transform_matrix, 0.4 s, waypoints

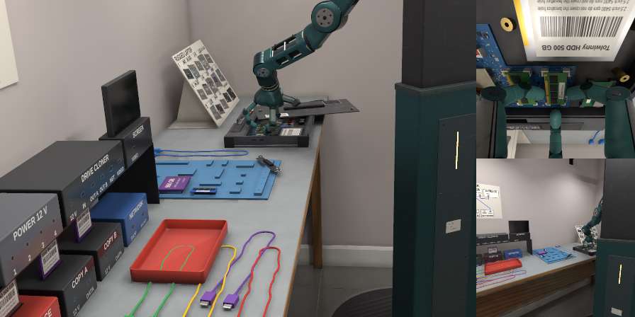R 458 282 26, 14 22 -97, -50 86 13, 39, tips 0 -28 136, 24 14 137, -24 14 136. Base. Camera -1426 1024 602, 90 -31 -31, -35 -94 -6
matrix: -0.855 -0.500 0.135 0.458 -0.466 0.856 0.222 0.282 -0.227 0.127 -0.966 0.026; gripper: 0.039; thumb: 0.000 -0.028 0.136; index: 0.024 0.014 0.137; middle: -0.024 0.014 0.136
base: 0.000 0.000 0.000

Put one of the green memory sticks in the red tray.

matrix: -0.856 -0.500 0.132 0.457 -0.467 0.857 0.218 0.282 -0.222 0.125 -0.967 0.025; gripper: 0.029; thumb: 0.000 -0.023 0.137; index: 0.019 0.011 0.137; middle: -0.020 0.012 0.136
